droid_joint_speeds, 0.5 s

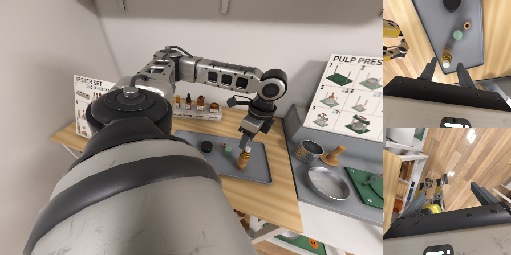R joints -4 121 31 125 -50 91 -135, 293 -279 362, 0 0 -100, 0 -100 0, 110. L joints 80 70 -83 121 86 -90 -15, 365 288 160, -1 1 -100, 91 41 0, 49. Torso joints 476. Base. Head 68 43. Camera 71 76 514, 27 67 -69, 93 -38 0

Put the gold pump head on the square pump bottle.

[0.00, 0.00, 0.00, 0.00, 0.00, 0.00, 0.00, 0.00, 0.00, -0.10, -0.03, -0.05, -0.01, 0.01, 0.09, 0.56, 0.000, 0.000, 0.000, 0.000, 0.00, 0.00]
